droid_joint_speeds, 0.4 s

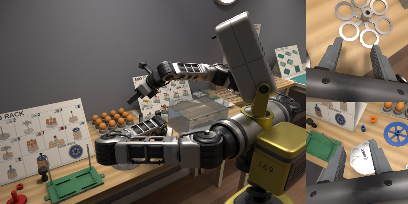R joints 108 -12 -80 74 -114 76 59, 480 214 1216, 62 36 -69, 51 -86 0, 40. L joints 83 50 -97 123 -124 48 37, 445 77 977, 44 -46 -77, -72 -69 0, 48. Torso joints 458. Base. Camera -317 683 1617, 74 -53 -41, -58 -81 0

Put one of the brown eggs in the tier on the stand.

[0.00, 0.00, 0.00, 0.00, 0.00, 0.00, 0.00, 0.64, -0.31, -0.52, 0.03, -0.47, -0.59, -0.19, 0.34, 0.57, -0.002, 0.000, 0.000, 0.000]
